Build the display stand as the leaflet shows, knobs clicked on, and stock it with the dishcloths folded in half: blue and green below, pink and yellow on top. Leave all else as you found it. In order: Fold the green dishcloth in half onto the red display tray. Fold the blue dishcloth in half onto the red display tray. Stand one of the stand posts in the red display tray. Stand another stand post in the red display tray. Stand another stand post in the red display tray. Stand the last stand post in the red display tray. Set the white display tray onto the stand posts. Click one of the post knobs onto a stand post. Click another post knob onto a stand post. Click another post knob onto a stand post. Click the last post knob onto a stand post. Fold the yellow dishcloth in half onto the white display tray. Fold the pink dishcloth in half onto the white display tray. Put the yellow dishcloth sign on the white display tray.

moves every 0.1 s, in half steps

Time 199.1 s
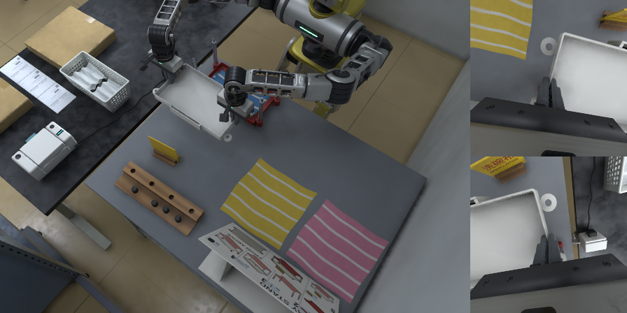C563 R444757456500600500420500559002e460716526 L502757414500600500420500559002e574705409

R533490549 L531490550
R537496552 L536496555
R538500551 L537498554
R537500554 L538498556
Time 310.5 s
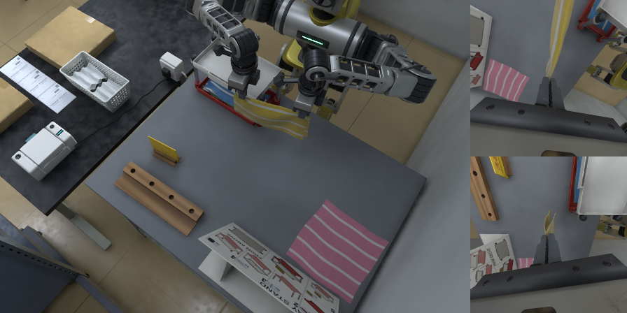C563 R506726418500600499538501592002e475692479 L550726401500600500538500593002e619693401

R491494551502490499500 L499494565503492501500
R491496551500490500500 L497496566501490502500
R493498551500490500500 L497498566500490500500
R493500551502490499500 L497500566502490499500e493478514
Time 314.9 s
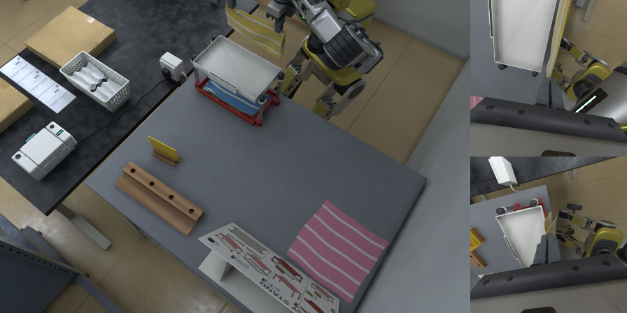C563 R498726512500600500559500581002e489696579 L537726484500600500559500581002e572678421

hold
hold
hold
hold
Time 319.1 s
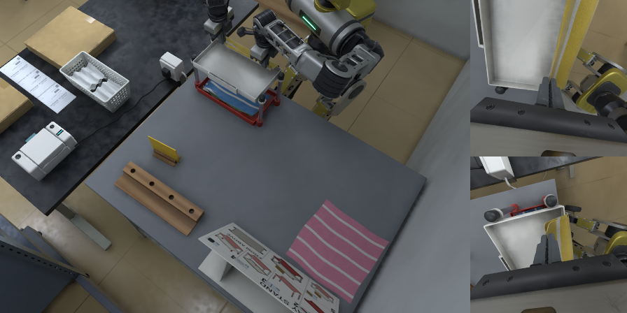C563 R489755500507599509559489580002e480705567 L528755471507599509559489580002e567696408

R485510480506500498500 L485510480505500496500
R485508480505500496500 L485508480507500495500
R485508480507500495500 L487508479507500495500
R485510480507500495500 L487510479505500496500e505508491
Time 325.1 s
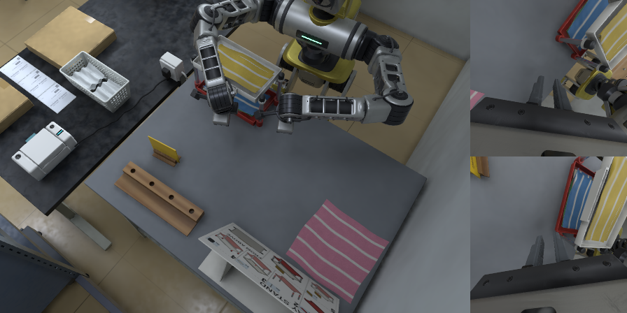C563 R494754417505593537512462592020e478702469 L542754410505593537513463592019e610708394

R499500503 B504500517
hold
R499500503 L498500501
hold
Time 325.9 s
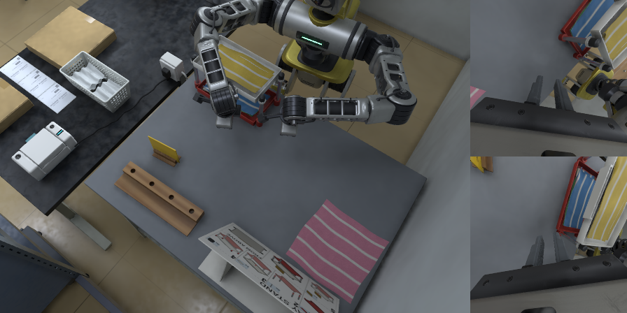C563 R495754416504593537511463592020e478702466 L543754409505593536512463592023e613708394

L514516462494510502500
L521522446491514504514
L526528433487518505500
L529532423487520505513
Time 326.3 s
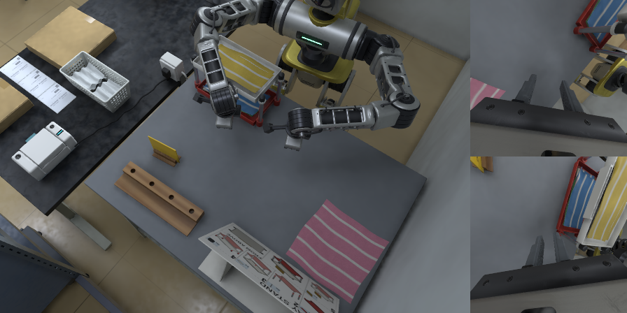C563 R495754415504593537511463592020e478702466 L548760395505596528525471593060e616711393

L530534421487520505500e520510496
L530534421485520506514
L528530421485520506500
L530532421485520506513
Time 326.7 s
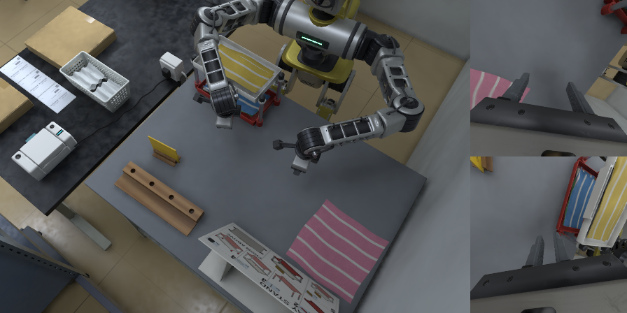C563 R495754415504593537511463592020e478702466 L555767378504598518540482590087e620714392

L528532421485520506500
L528532421485520506514
L526534422484522504500
L526536422485520506508e507512497
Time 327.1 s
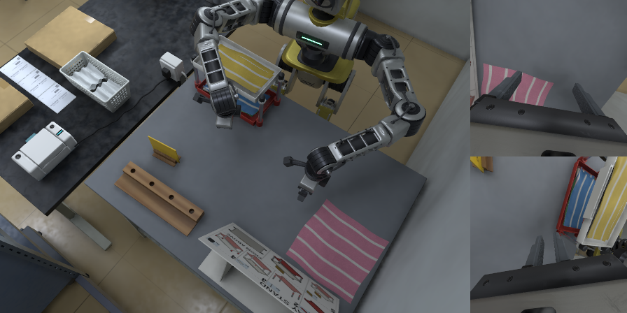C563 R495754415504593537511463592020e478702466 L561774360502600506555494583109e623719391

L524540427487516505500
L519546431491514504500
L514554436494508502500
L510560442
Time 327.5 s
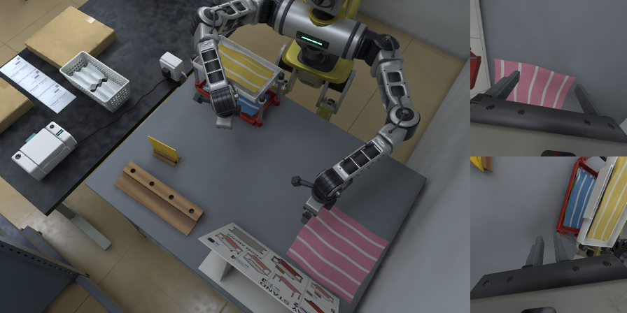C563 R495754415504593537511463592020e478702466 L565785345500600501562499579109e622724391

L509560449
L504560457
L502554469
L501548480
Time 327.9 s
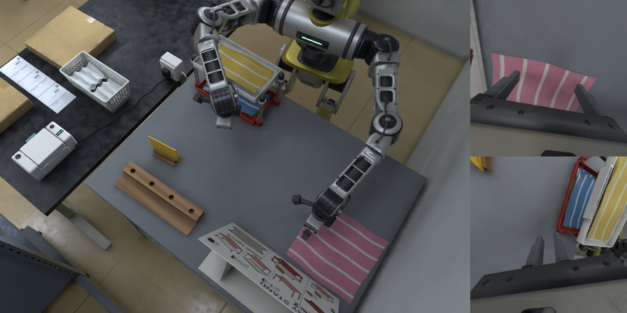C563 R495754415504593537511463592020e478702466 L567798336500600501562500579109e613732391

L500540489
L500532496
L499522498
L500512500
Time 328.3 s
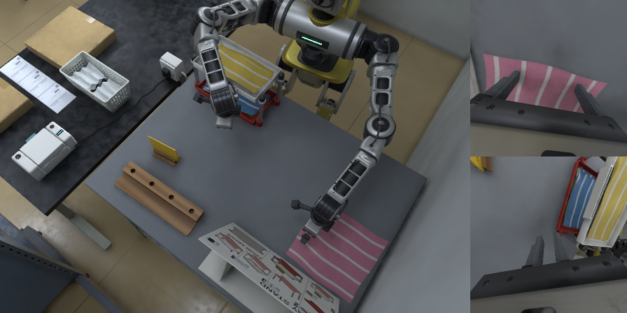C563 R495754415504593537511463592020e478702466 L567804335500600501562500579109e610737392

L498504501
hold
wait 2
L500504500
L500512500
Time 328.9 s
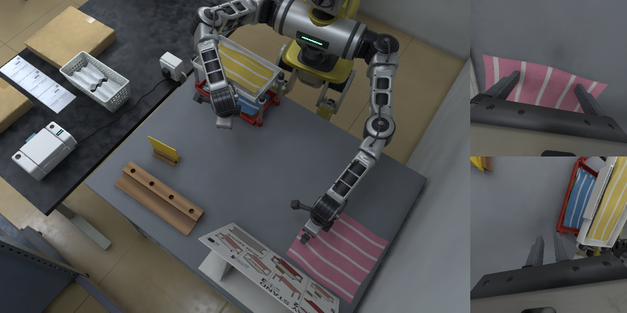C563 R495754415504593537511463592020e478702466 L567805335500600500562500579109e610737392

L500516500
L500514500
L500510500
L500510500
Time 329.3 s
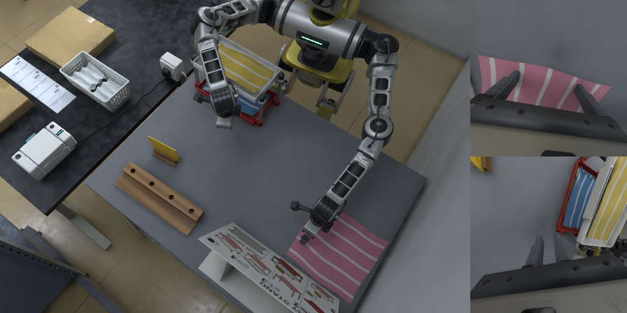C563 R495754416504593537511463592020e478702466 L567807335500600500562500579109e609739392

hold
L500508500
hold
L500506500
L498506501
L493506505
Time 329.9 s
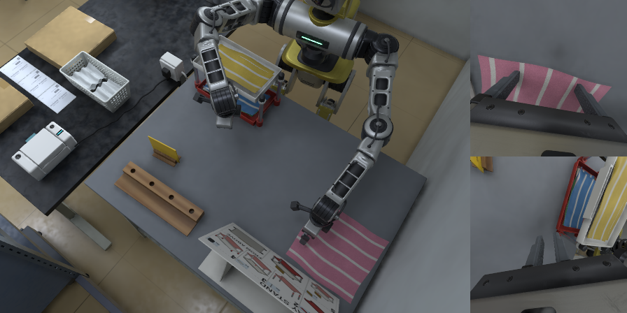C563 R495754416504593537511463592020e478702466 L567807335500600500561500579109e609739392

L489506509
L483506516
L478506520
L475506523
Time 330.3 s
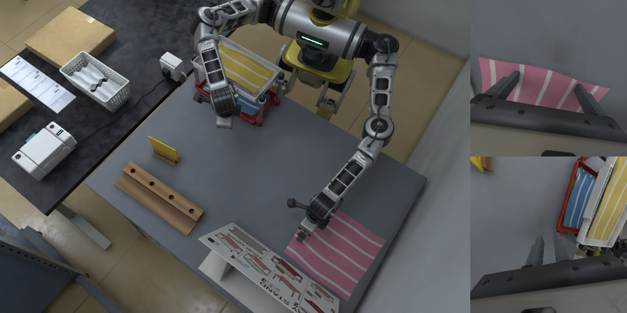C563 R495754416504593537511463592020e478702466 L564807338500600500561500579109e609738392

L471506525
L471504525
L470504527
L472506527
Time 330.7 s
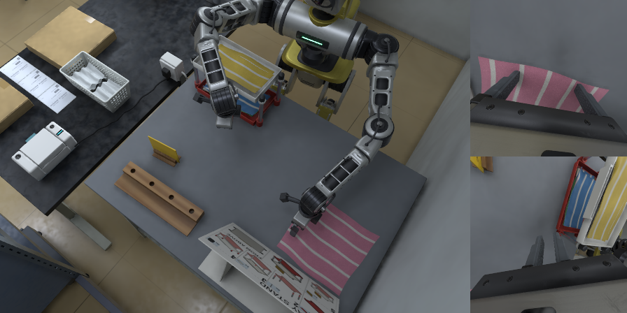C563 R495754415504593537511463592020e478702466 L559807342500600500561500579109e609738392

L475506523
L476504521
L481504517
hold
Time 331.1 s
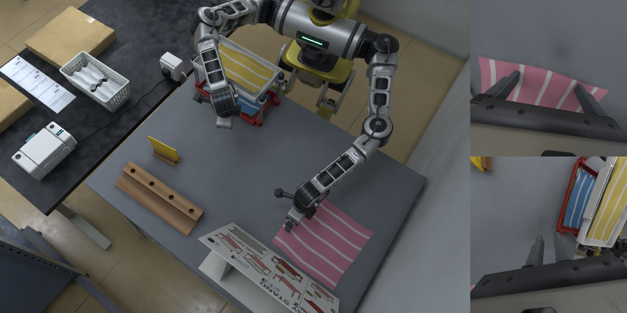C563 R495754416504593537511463592020e478702466 L555807346500600500562500579109e608738392

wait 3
L497506503
L496506506
L491506510
L486506514
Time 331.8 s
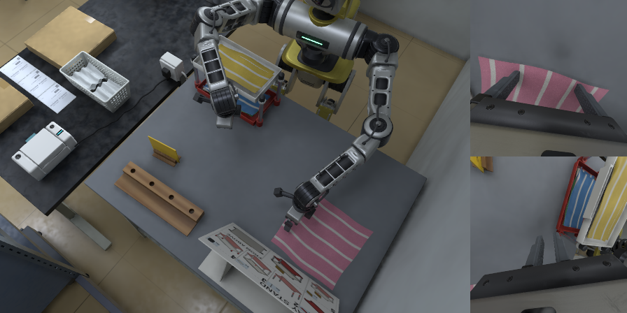C563 R495754415504593537511463592020e478702466 L554807347500600500561500579109e608738392

L480506519
L475506523
L471506525
L468506528
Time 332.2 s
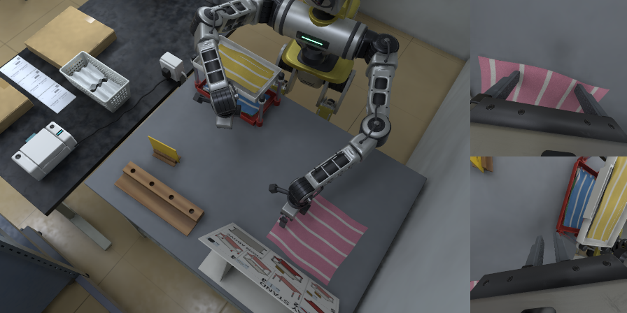C563 R495754415504593537511463592020e478702466 L550807350500600500562500579109e607738392

L465506532
L465506532
L465506532
L466506533
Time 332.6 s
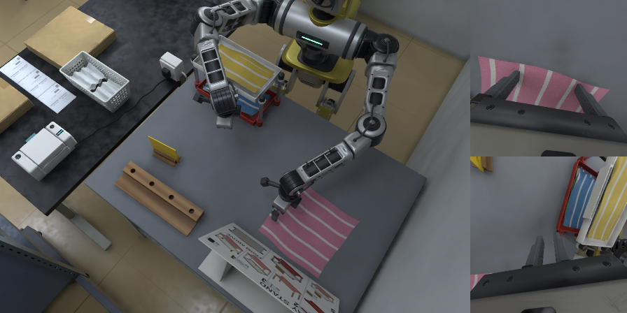C563 R495754415504593537511463592020e478702466 L543807356500600500562500579109e603738393

L466506533
L465506532
L465506532
L465506532
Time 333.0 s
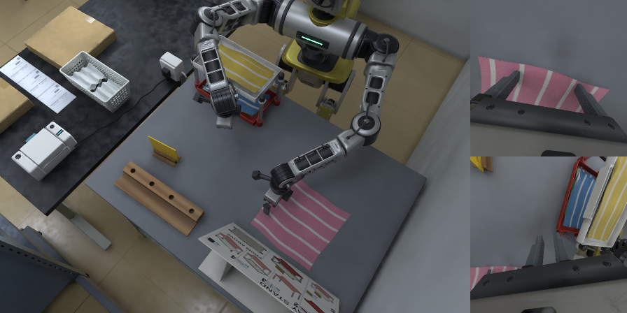C563 R495754415504593537511463592020e478702466 L536807362500600500561500579109e599739394

L465506532
L465506532
L466506533
L466506533
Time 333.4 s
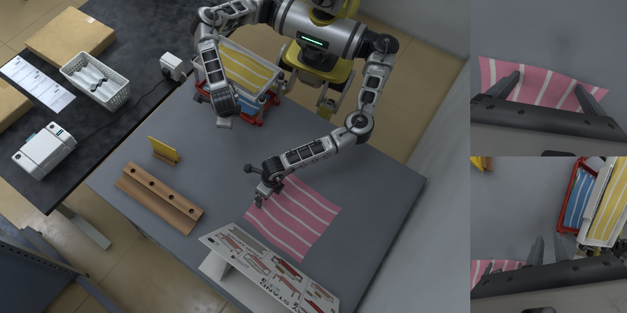C563 R495754415504593537511463592020e478702466 L530807368500600500561500579109e595739396

L465506532
L467506531
L469506530
L472506527
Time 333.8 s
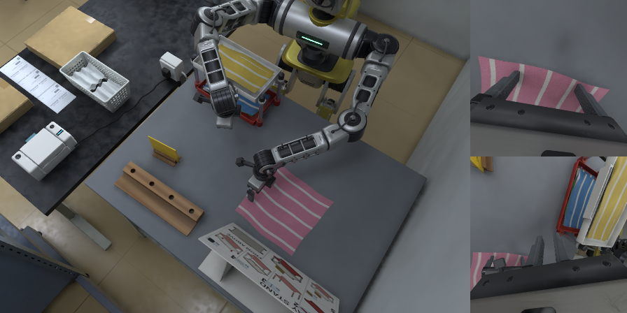C563 R495754415504593537511463592020e478702466 L524807374500600500562500579109e590740398

L477506523
L482506518
L488508514
L491508510
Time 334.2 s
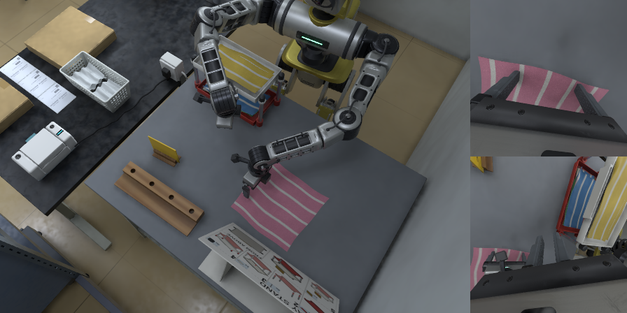C563 R495754415504593537511463592020e478702466 L520807377500600500562500579109e587740400

hold
hold
hold
L498504505
L498500505
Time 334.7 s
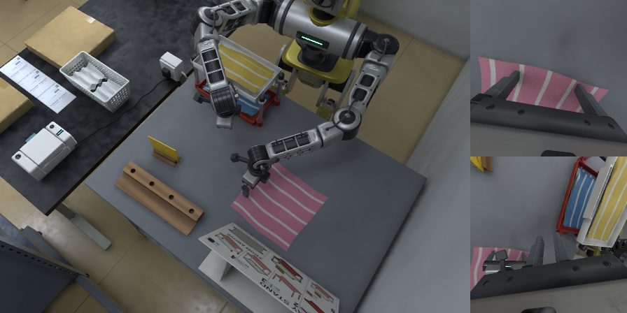C563 R495754415504593537511463592020e478702466 L519807378500600500562500579109e587740400

L499490503
L500480500
R501502497 L505474496
R504506494498502501503 L510474492500500500493
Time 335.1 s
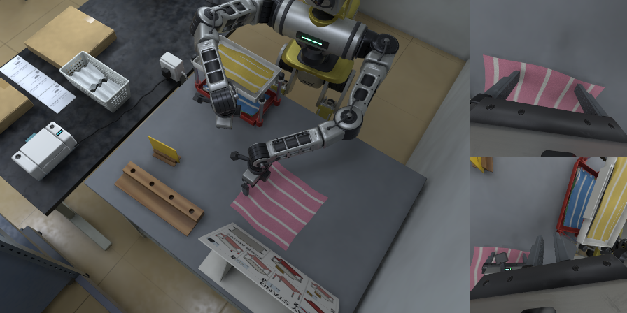C563 R495754415504593537511463592020e479703466 L519804378500600500562500579109e588738399

R507514486493508503500 L517478484
R509520479486514504505 L526482479500502500490
R511526474483516505500 L533486471
R514530470481518506504 L538488467500500500491
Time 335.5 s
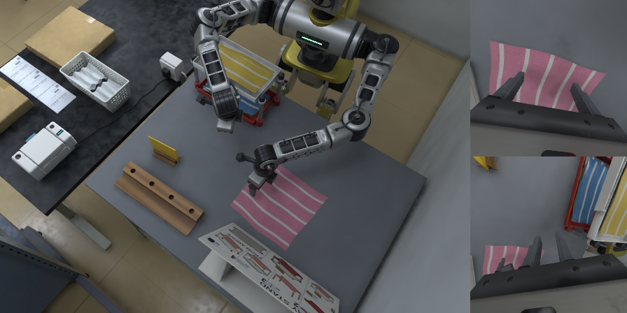C563 R497758411505596528520472594028e478703466 L525799373500600500562500578092e593736397

R514532466481520506500 L540488466
R512532467481520506504 L541488463500500500491
R514530466479520507500 L541490463e528488489
R514530466478520505504 L542490465500500500491
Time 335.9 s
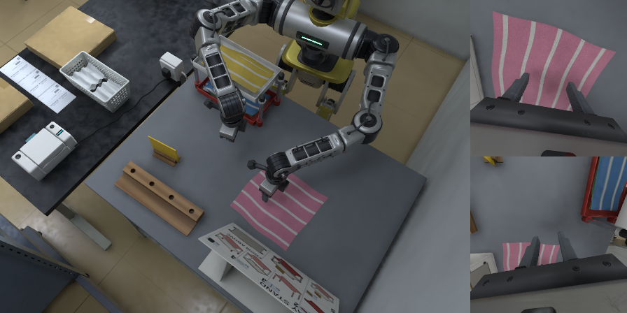C563 R500764404503599515534485593036e478704465 L533797366499600500562500578074e600734394

R518532465480520504500 L542492465
R521536461483518505500 L541494463500500500492
R530540457489516505500 L541496463
R535542453496514502500 L541500463500498500492
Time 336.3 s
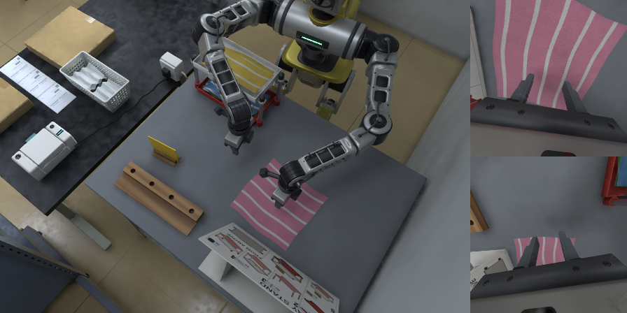C563 R505773395500600500549500587040e481707462 L543795357499600500562500578057e606734392

R540544449500514500500 L541504463
R542546450500514500500 L542506465500500500492
R541546453498512501500 L540506466
R536544457498512501500 L535506470
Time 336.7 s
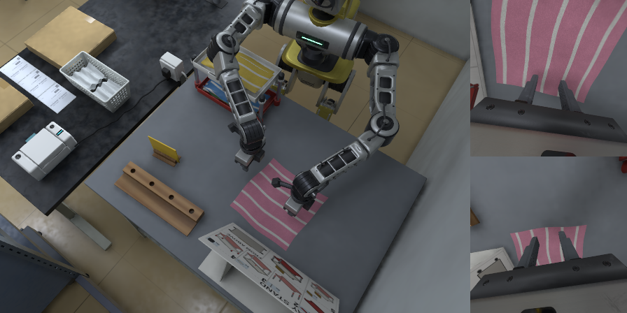C563 R514783384500600501558499582040e493716451 L552796349499600500562500579041e611735391

R529542464498510501500 L526508479
R522540474 L517508484
R515538483 L510508492
R510538487500500500500 L505510496
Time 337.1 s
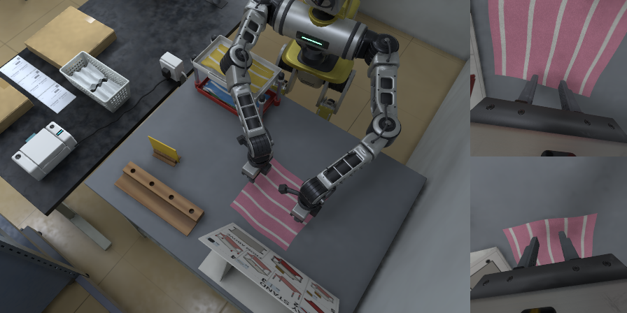C563 R519792378500600500561500579040e502724447 L557798346499600500562500579041e613736391

R505534491 L502510499
R505528496 L500508500e495496498
R503518497
R501512497 L499502498
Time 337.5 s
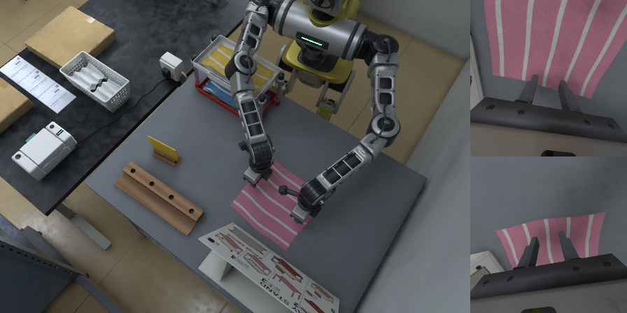C563 R520799376500600500561500579040e505729445 L557800345499600500562500579041e612736391

L500502500
hold
hold
hold
hold
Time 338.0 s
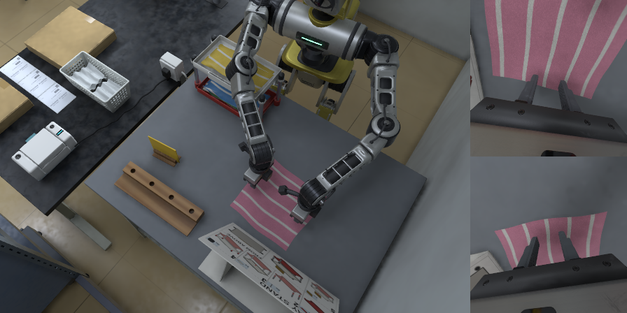C563 R520799376500600500561500579040e506730445 L557800345499600500562500579041e612736391

R500502500 L502504499
R500508500 L502506499
R500516500 L502512499499500498500
R501520502 L501518497
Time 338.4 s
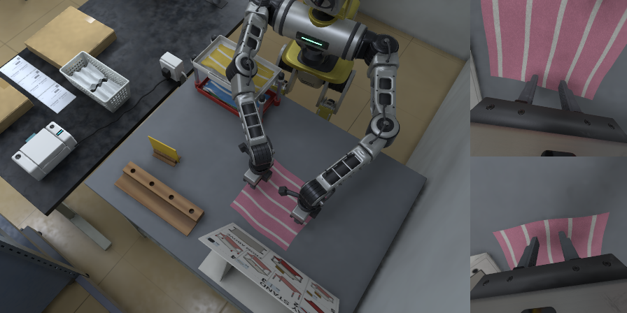C563 R520801376500600500561500579040e506731445 L557802345500600500562500579041e612737391

R501522502 L501520497
R500522500 L502518499
R500516500 L500514500
R500508500 L499508498
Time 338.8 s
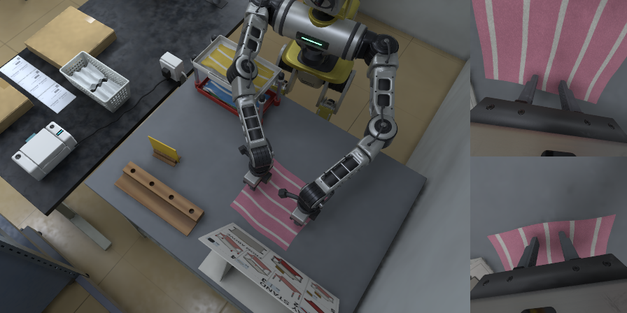C563 R520805376500600500561500579040e506733445 L557806345500600500562500579041e611739391

R500504500 L500504500
hold
hold
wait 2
R502504499 L499506498
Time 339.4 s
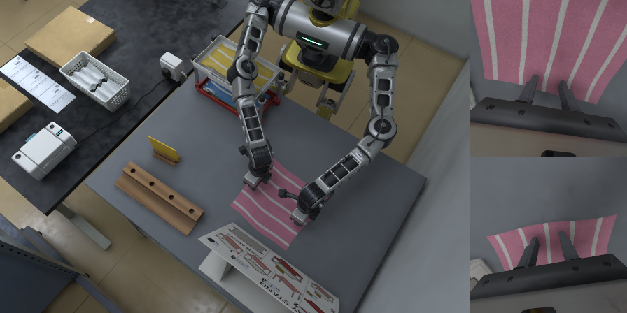C563 R520806376500600500561500579040e506734445 L558806345500600500562500579041e611739391

R500510500 L499510498
R500514500 L500512500
R500512500 L501512502
R500508500 L501512502502500499497
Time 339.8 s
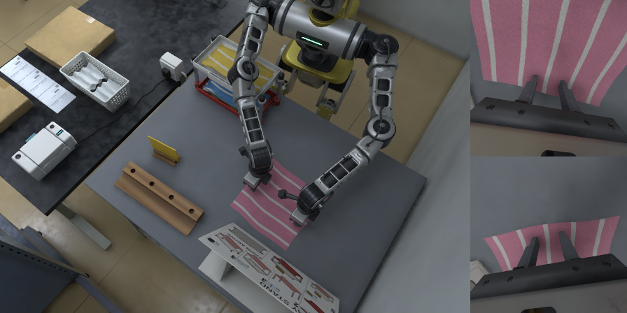C563 R520808376500600500562500579040e507735445 L557807345500600500562500579041e611740392

R500510500
L501510502
hold
R500508500 L501508502
R500508500499500498490 L501508502502500499490
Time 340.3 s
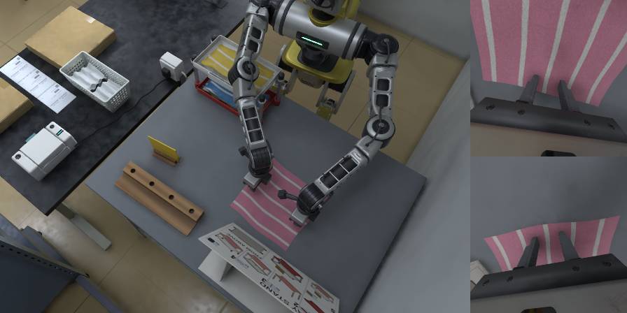C563 R520808376500600500562500579040e507735445 L557807345500600500562500579039e610740392

R500508500499500498490 L501508502500500500490
R500508500500500500490 L503508501500500500490
R500508500500500500490 L502508499502500499490
R500508500500500500490 L500506500502500499490
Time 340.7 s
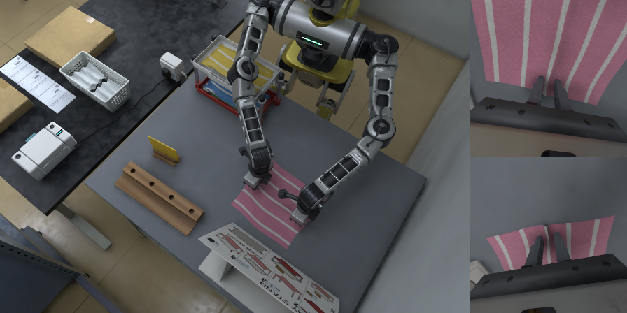C563 R521808377500600500562500579022e507735445 L557807345500600500562500578020e610740392

R500508500500500500490 L500506500502498499490
R500508500500500500493 L502506499500498500494
R499508498500500500494 L502508499500500500494
R500508500500500500495
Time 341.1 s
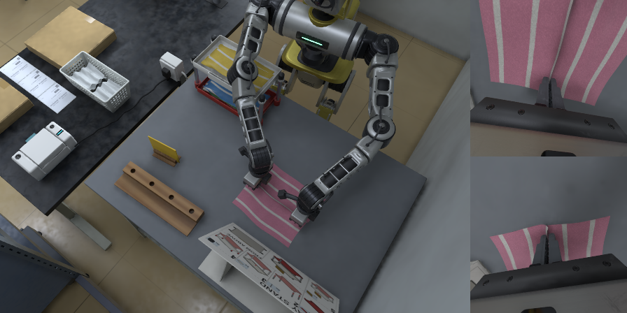C563 R521808376500600500562500579004e507735445 L557807345500600500562500579002e611740392

hold
hold
hold
L503510501
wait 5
L503512501
hold
hold
L503510501
hold
hold
hold
L503512501
hold
hold
hold
L503510501
hold
hold
L503512501
hold
hold
hold
R499510498 L503510501
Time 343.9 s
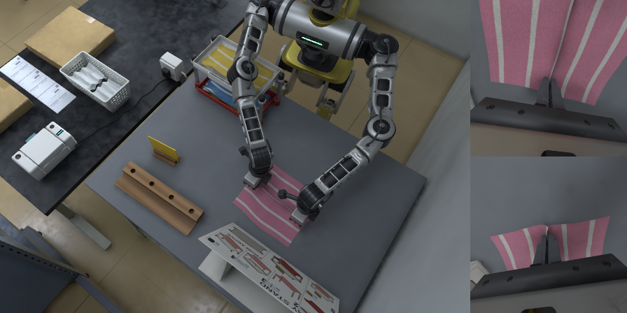C563 R521808377500600500562500579002e507735445 L557807345500600500562501579002e611740392

hold
R500508500
L502512499
hold
